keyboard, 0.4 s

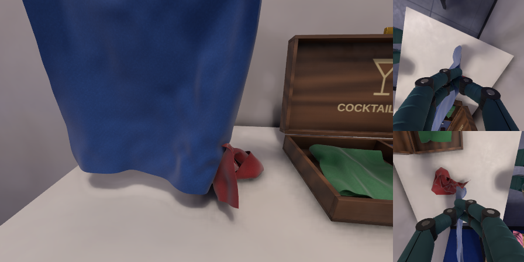R 66 -95 214, -8 99 11, -14 10 -98, 0, tips 0 0 144, 12 1 146, -12 6 147. L -176 -100 247, 6 99 10, -22 -9 97, 0, tips 0 -2 143, 12 -2 145, -12 -5 148. Base. Head 6 22. Camera 215, 0 37 93, 100 0 0

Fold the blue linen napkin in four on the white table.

R> d1 r2 L> a1 f1 q1
